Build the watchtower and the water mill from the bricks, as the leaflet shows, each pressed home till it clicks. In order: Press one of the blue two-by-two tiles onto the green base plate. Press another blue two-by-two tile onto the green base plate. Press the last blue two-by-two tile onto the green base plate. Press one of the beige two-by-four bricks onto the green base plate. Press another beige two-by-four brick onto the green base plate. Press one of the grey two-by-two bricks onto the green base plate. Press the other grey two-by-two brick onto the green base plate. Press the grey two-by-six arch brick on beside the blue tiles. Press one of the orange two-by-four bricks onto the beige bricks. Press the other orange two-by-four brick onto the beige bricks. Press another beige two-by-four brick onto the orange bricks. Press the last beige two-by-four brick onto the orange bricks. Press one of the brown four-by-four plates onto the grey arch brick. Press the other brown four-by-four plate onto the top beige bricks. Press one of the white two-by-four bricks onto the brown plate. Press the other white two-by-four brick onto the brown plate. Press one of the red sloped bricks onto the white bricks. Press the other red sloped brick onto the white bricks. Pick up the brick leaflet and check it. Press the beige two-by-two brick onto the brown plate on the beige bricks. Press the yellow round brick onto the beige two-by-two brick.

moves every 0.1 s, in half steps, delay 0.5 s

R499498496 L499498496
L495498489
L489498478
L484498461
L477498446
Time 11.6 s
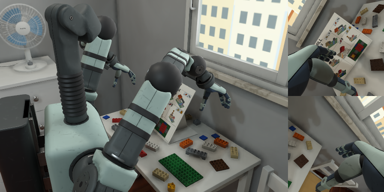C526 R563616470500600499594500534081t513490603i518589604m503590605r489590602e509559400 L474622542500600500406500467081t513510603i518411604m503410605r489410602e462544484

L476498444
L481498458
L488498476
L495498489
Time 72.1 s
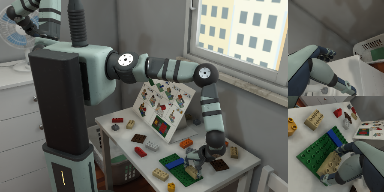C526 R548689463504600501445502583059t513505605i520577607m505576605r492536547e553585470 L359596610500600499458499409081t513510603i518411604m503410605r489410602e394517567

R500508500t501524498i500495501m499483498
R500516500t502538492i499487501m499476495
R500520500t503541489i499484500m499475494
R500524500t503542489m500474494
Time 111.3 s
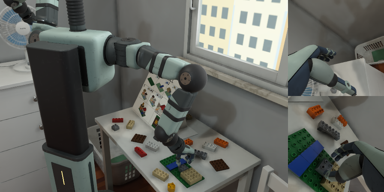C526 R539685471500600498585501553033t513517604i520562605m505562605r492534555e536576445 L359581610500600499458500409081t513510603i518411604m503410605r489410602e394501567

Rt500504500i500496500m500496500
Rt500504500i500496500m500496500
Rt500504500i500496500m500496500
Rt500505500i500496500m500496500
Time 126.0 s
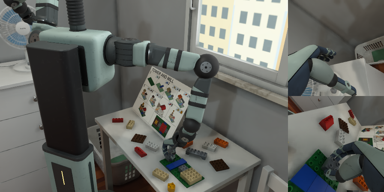C526 R525692491501600500447500585025t512519604i520556605m506557604r492536547e554578475 L359580610500600500458500409081t513510603i518411604m503410605r489410602e394501568

R504502499500500500500 L506498498
hold
hold
hold
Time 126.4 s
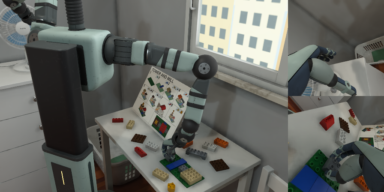C526 R525692491502600500447501585025t510518604i521555605m504555603r492536547e553578474 L358581610500600499458500409081t513510603i518411604m503410605r489410602e394501568

hold
R501500497
hold
R501498497
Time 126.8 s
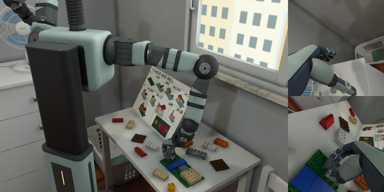C526 R525692491502600499448502585025t511517604i521555605m504555603r492536547e553578474 L359581610500600499458499409081t513510603i518411604m503410605r489410602e394501568

R501496497
R500496500t506539483i496481493
Rt505537484i496482493m500483493
Rt503527492i497487496m500488496
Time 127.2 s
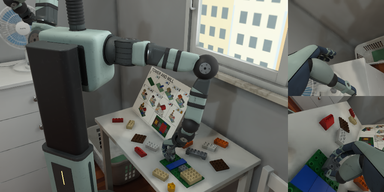C526 R525692491502600499447501585025t511518604i521555605m504556604r492536547e553578474 L359581610500600499458499409081t513510603i518411604m503410605r489410602e394501568

Rt501508499i500496499m500496499
Rt500499500i501500500m501500500
Ri501501500m500501500
hold
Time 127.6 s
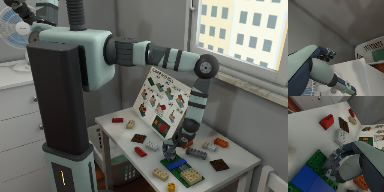C526 R526691491502600499447501585025t511518604i521556605m504556604r492536547e554577475 L359581610500600499458499409081t513510603i518411604m503410605r489410602e394501568

Rt500500499i500501500m500501500
Rt500498500i501503500m500503500
Rt501495500i500508500m500508500r500499503
Rt501495500i499508500m501509500r500499504
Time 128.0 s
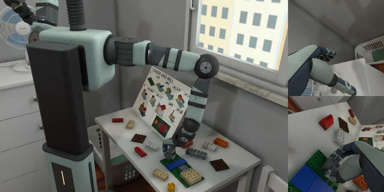C526 R525691491502600500447501585029t511515605i521557605m504557605r492536547e554577475 L359581610500600499458499409081t513510603i518411604m503410605r489410602e394501568

Rt501498500m501506500r500499504
Rm501502500r500499505
Rt500502500r500499504
Rr500499504
R499498498
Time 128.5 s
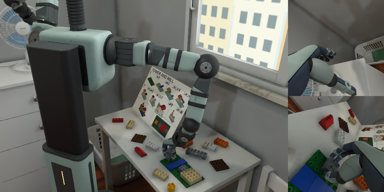C526 R526691491502600499447501585037t512512604i522562605m504562605r492536548e554577475 L359581610500600499458499409081t513510603i518411604m503410605r489410602e394501568

R499496498
R497496499
R497494499
R498488501
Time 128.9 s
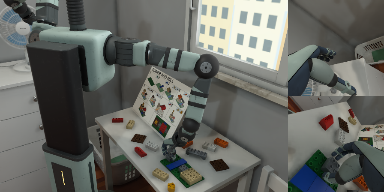C526 R526691491502600500447501585042t512512604i520566605m505566605r492534554e554577475 L359581610500600499458499409081t513510603i518411604m503410605r489410602e394501568

R497480499
R497470499
R497466499
R497478499
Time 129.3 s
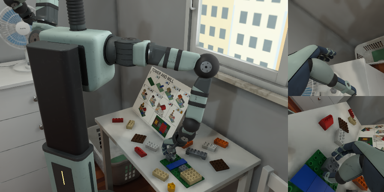C526 R525691491502600499447501585041t512513604i520566605m505566605r492534555e554577476 L359581610500600499458499409081t513510603i518411604m503410605r489410602e394501568

hold
R497498499
hold
hold
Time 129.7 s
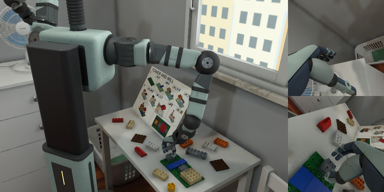C526 R526686491502600500447501585041t512513604i520566605m505566605r492534555e556574483 L359581610500600499458499409081t513510603i518411604m503410605r489410602e394501568

hold
Rt500494501i500508499m500504500r500500502
Rt500479499i499524496m500516499r499502515
Rt500466493i498534491m499529495r498524538
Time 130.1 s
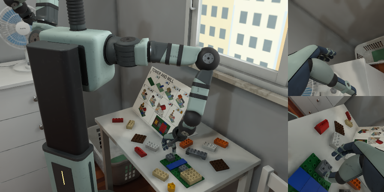C526 R526684491502600500447501585041t512513604i520566605m505566605r492534555e556574484 L359581610500600499458499409081t513510603i518411604m503410605r489410602e394501568

Rt500464486i497531488m498535489r497556538
Rt499474486i498523487m498530487r498570520
Rt500486489i499513491r500554499
Rt501494494m500509494r501526492
Rt501498497r501513493
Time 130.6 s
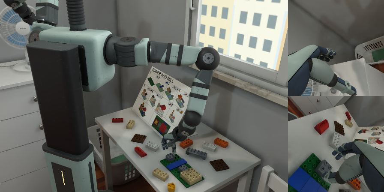C526 R526684491502600500447501585063t512501605i520580604m505575605r491534563e556574484 L359581610500600499458499409081t513510603i518411604m503410605r489410602e394501568

R504500499500498500500t501502502i500498502m500498502r500501501
R522500504501492502500t500506506i500494505m500493506r500497503
R545500509501482502500t500509508i500491507m500490508r500495504
R569502514500466500500t500509507i500495504m500495504r500495504
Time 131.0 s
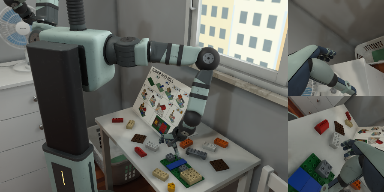C526 R526684491502600499447501585081t512470591i518609590m503609592r489602593e556574484 L359581610500600499458499409081t513510603i518411604m503410605r489410602e394501568

R585502518500454500500t500501501i500495504m500495504r500496503
R592502520500448500500t500499499i500496503m500497502r500496503
R589502518500450500500t500499499
R571500513500464500500t500502501
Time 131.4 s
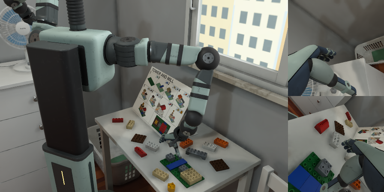C526 R529684491501600500444501583081t513472593i518606593m503606595r490605592e557573487 L359581610500600499458499409081t513510603i518411604m503410605r489410602e394501568

R551500509500478500500m500499500
R526500504500490500500t500505502i500496502m500497501
R506498500t500501500i500499500m500499500
Rt500501501i500501500
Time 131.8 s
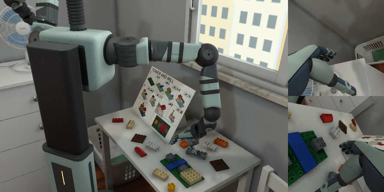C526 R548685495500600500419500559081t513476596i518600598m503600599r490600596e557574496 L359581610500600499458499409081t513510603i518411604m503410605r489410602e394501568

Ri500502499m500501500
R498502501m500501500
R502514506499502498500
R505526509
